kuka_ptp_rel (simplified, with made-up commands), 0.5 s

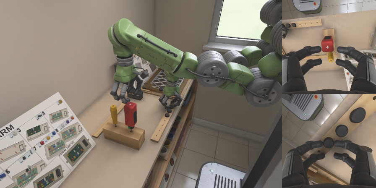R joints -26 -8 65 35 37 -113 18, 482 -3 15, 0 0 -100, 71 71 0, 24, tips 18 -21 130, 18 20 131, -18 19 130, -18 -19 131. L joints 14 17 79 20 111 159 -1, 569 323 265, 0 0 -100, 12 99 0, 36, tips 19 26 131, 18 -26 131, -18 -26 131, -18 26 131. Torso joints 792. Base. Camera 259 820 676, 37 -74 -56, -90 -44 -3

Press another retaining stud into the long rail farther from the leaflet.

R: GRIP(24.7)
R: SET_thumb({thumb_x 0.0, thumb_y -1.5, thumb_z 0.1})
R: SET_index({index_x 0.0, index_y 1.6, index_z -0.7})
R: SET_middle({middle_x 0.0, middle_y -6.9, middle_z 0.0})
R: SET_ring({ring_x 0.0, ring_y 7.0, ring_z 0.0})
L: GRIP(36.1)
